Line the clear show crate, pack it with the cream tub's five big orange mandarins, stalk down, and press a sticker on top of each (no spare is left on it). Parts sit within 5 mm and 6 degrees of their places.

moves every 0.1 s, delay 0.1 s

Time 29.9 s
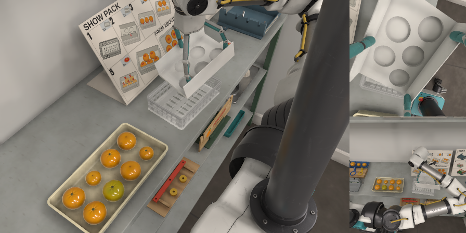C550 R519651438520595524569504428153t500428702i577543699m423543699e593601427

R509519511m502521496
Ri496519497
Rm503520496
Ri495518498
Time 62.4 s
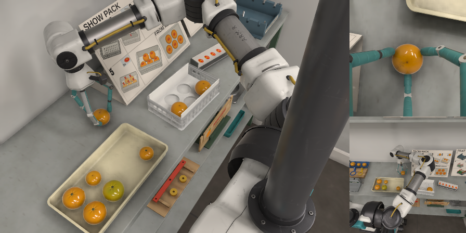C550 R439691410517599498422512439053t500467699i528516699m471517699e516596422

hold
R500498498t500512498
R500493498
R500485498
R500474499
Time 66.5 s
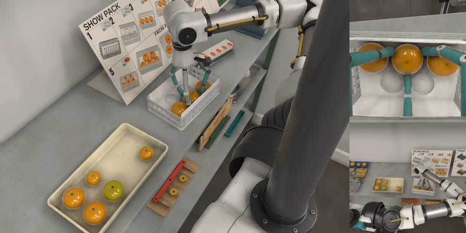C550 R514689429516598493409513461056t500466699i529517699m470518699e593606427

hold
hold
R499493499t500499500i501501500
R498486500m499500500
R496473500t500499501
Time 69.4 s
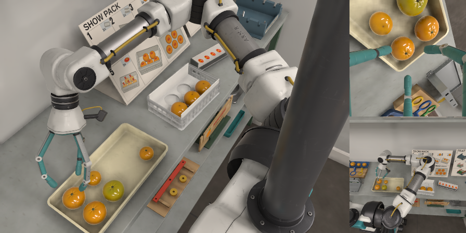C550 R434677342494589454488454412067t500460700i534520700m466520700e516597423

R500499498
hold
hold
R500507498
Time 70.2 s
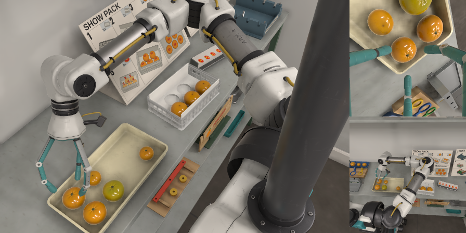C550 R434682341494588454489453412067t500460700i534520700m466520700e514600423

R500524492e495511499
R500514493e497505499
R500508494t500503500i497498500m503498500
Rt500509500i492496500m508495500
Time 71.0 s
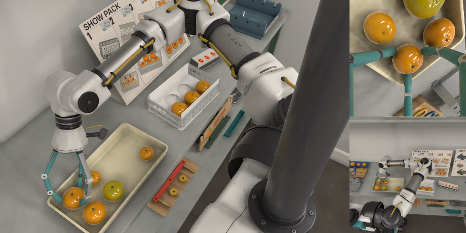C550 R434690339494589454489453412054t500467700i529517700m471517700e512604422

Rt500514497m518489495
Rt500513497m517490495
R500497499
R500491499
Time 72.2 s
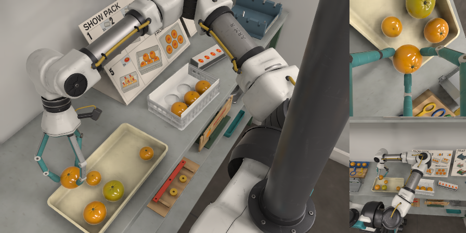C550 R434677349500597474478475406051t500468699i527516699m472516699e510591418

R494504571555519477500e439465431
R494506573557519477500e436484427
R494508573557518478500e434504425
R494514567552516480500e440523432
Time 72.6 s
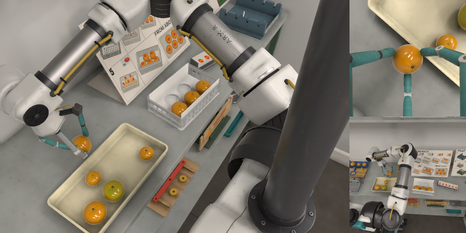C550 R433679375525593528461536415051t500468699i527516699m472516699e493578399

R495520557544514483500
R497527537530509489500
R499532520
R501528507
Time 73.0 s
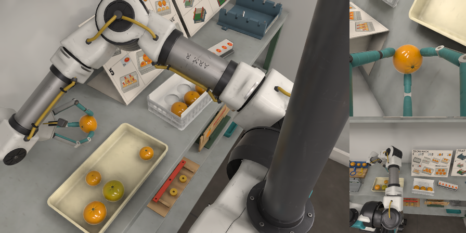C550 R433684394546567559461574446051t500468699i527516699m472516699e476587380

R502520501
hold
R501504499
hold
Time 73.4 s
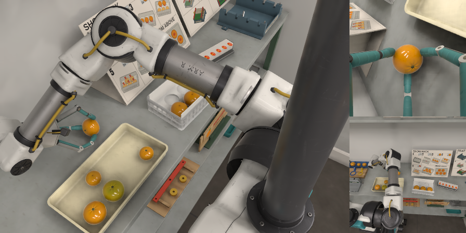C550 R433690396547564561461577449051t500468699i527516699m472516699e473594378

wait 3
Rt500506499i493495498m508494498
R500499498t500499500i500500501m500500501
Ri501500500m499500500
Rt500499500i501501500m499501500
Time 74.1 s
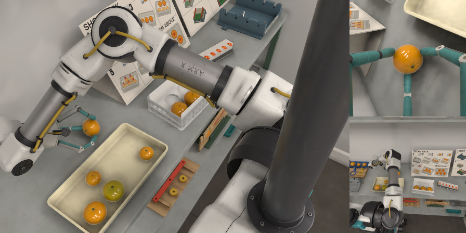C550 R433690396546564561461577449053t500467699i528516699m471517700e473594378

Rt500498500i501501499m499501499
Rt500497500i502501500m498501500
Rt500497500i502501500m498501500
Ri503501500m498501500
Ri502501500
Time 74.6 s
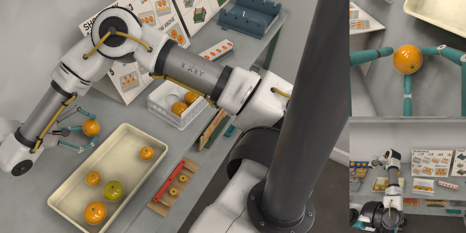C550 R433691396546564561461577449060t500463699i531518699m468519700e473594378

hold
R500499498
R499499497t500499500
R498499496i501500500
R497499495t500499501
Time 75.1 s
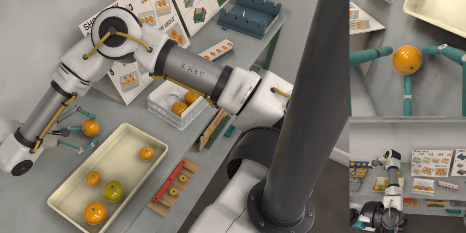C550 R433691396546564561461577449062t500463699i532519699m467519700e473594378

R496499493
R495499491
R492498488
R489498485e491506483
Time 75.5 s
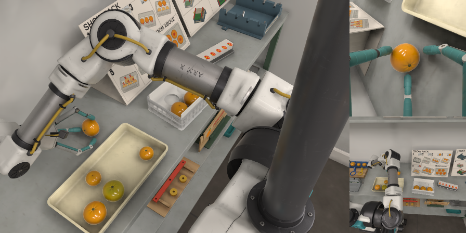C550 R432691394546564561461576449063t500462700i533519699m467519700e472595377

R487498482e490508481
R486499480
R485498479t500501499
R486496480
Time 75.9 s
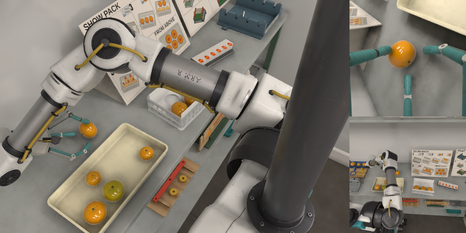C550 R428690389547564561461577449064t500461700i533519699m467519700e470597372

R487488482
R490476485
R495468491494498503500t500498501i502501501m498501500e508475505
R501467499484494508500
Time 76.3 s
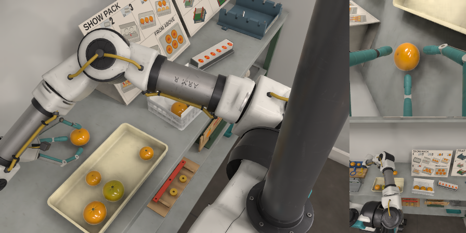C550 R423686383546564561461576449063t500462699i533519699m467519700e468596367

R508470508471490515500t500499500i501501500
R514476515461486520500
R516480518457485522500e582469602
R515484516461486520500e580486589
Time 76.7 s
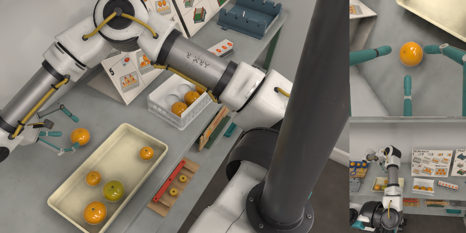C550 R424679384529586542459551425067t500460699i534520699m465520700e486581392

R510488511470490515500e562498563
R505492505482494509500
R501496501
hold
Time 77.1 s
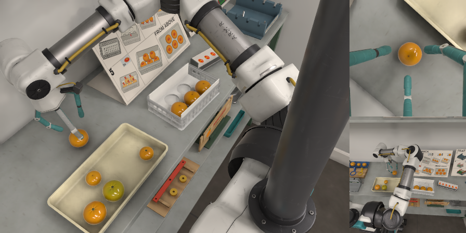C550 R426677387511598515462518409067t500460699i534520699m465520700e501580407

R500499498500500500500
hold
R501499499
hold
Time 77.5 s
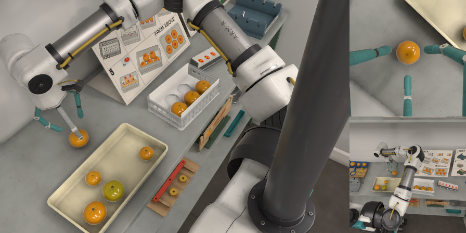C550 R426677386510598514463517409067t500460699i534520699m465520700e502580407

hold
R499509500
R498519501
R498531501
R498536501
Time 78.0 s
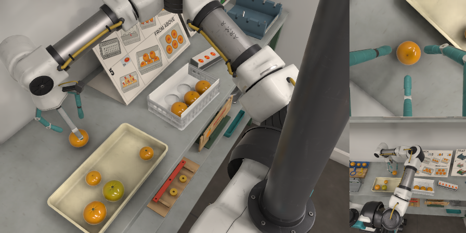C550 R426679387510598514463517409067t500460699i534520699m465520700e501581408

R500531501e494518503
R501523500t500502500i498499500m503499500e496512502
R502513500t500508500i493496500m507496500e499505501
Rt500512500i490494500m510494500
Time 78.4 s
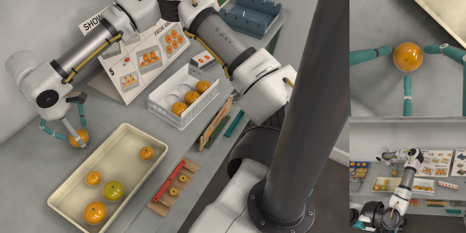C550 R426689388511598514462517409066t500461699i534520699m466520700e499587409

Rt500501500i498499500m502499500
Rt500504499i494497498m507496498
R500500499t500510497i488493496m513492496
Rt500514496i484490495m517490495
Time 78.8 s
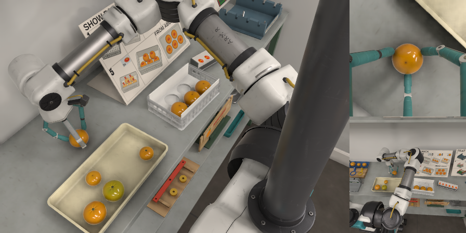C550 R426691388510598514463517409053t500466699i528516699m472516699e499587409

Rt500513497i485491496
R500498499
R500492499t500511498i485491496m516490496
R500483499
R500471499
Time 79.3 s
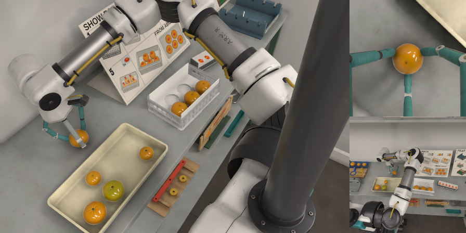C550 R426691388511598514463517409051t500468698i527516699m473516699e499587409

R502462499
R511460505500499500500
R523464514500498500500e528481512
R541473526500496500500e545484523
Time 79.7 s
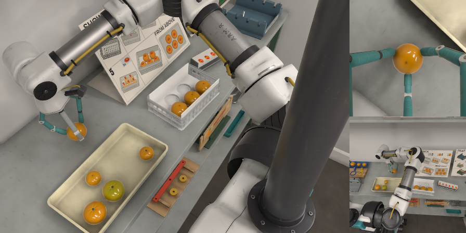C550 R426681388510598514463517409051t500468698i527516699m473516699e502583409

R555481536500495499500e557488529
R565487543500494499500e570494534
R569490545500494499500e574498532
R570490545500494499500m515489496e578502529
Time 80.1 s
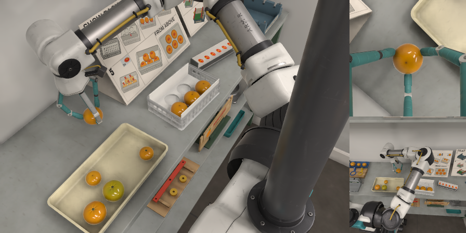C550 R441674399509598515467517407051t500468698i527516699m473516699e518578417

R570490544500494500500e580505524
R570490544500494499500e581510520
R570490545500494499500e582516516
R569490545500494499500e582520511
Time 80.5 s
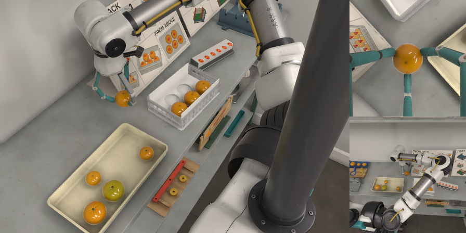C550 R463671414508599515474517405051t500468698i527516699m472516699e544579426

R569490545501494499500e583523506
R569490545501494499500e581528501
R569491544501493499500e579534497
R567493543500494499500e575538493
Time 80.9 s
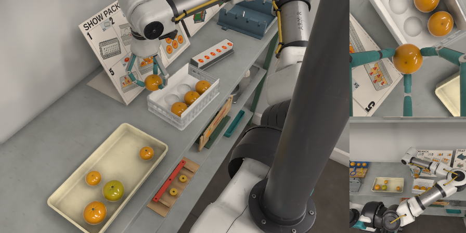C550 R485669429507599516480517403051t500468698i527516699m472516699e570585429

R561497539500494499500
R546505529
R528511517
R513511507501499499500
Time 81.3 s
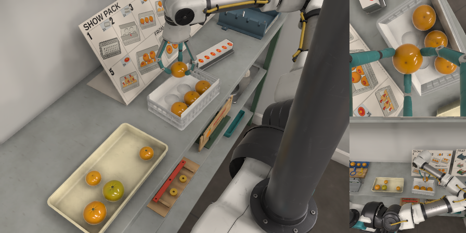C550 R505668442506599515486516402051t500468698i527516699m472516699e592597426

hold
hold
hold
hold
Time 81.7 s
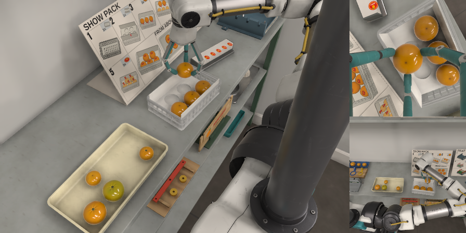C550 R508671445507598516488517402051t500468698i527516699m472516699e595600426

R500506499
R499515498e502513502
R500528498
R500537498
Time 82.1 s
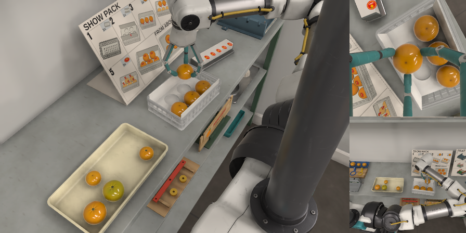C550 R508674444507598516487517402051t500468698i527516699m472516699e595601426

R500539498
R500534498
R500524498
R500515499t500509498i489493497m512492497e503510501
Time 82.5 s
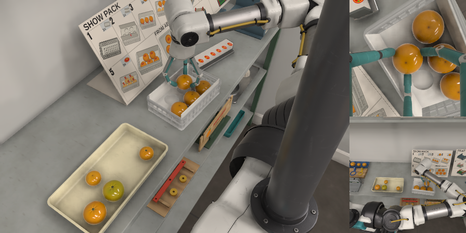C550 R508686444507598516487517402051t500468698i527516699m472516699e594605427

Rt500503499i496498499m504497499
Rt500499500i501500500m499500500
Rt500499500i501501500m499501500
Rt500498500i501501500m499501500
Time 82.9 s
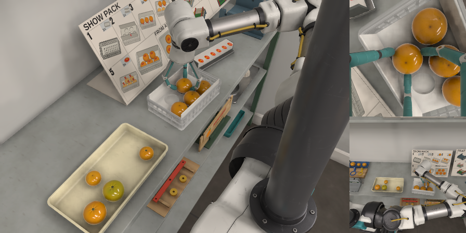C550 R508689445507598516487517402054t500466698i528516699m471517699e594608427

Ri501501500m499501500
R500499498
hold
Ri502501500m499501500
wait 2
Rm499500500
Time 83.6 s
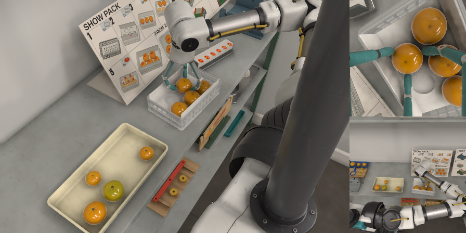C550 R508689444507598516487517402059t500465698i531518699m469518699e594608427

hold
R500495498t500500501
R500490497
R499480496
R499468495
R496461491499499500500t500499500
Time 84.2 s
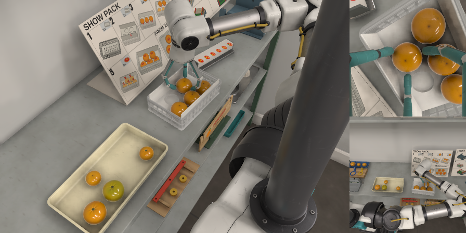C550 R508687444507598516487517402059t500464699i531518699m469518699e594607427

R491459482498496499500
R482467468495492498500t500496500i503502500m497502500
R473480452492488497500
R466491440490485496500e461476509
